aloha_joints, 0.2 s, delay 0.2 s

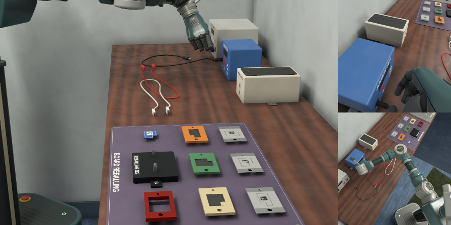R joints 115 92 -123 97 -127 96 -18, 390 -634 80, 39 -30 -87, -80 -57 -17, 9, tips 18 30 106, 18 64 108, 6 43 74, -10 41 65, -22 40 59. Torso joints 676. Base. Camera -1244 -1471 536, 79 49 -35, 53 -85 0
[2.005, 1.608, -2.150, 1.694, -2.217, 1.674, -0.307, 0.09, 0.018, 0.030, 0.106, 0.018, 0.064, 0.108, 0.006, 0.043, 0.074, -0.010, 0.041, 0.065, -0.022, 0.040, 0.059, 0.676, 0.000, 0.000, 0.000]

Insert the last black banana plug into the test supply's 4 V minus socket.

[1.964, 1.397, -2.125, 1.652, -2.031, 1.863, -0.039, 0.10, 0.018, 0.030, 0.106, 0.018, 0.064, 0.108, 0.006, 0.043, 0.074, -0.010, 0.040, 0.066, -0.021, 0.039, 0.060, 0.676, 0.000, 0.000, 0.000]
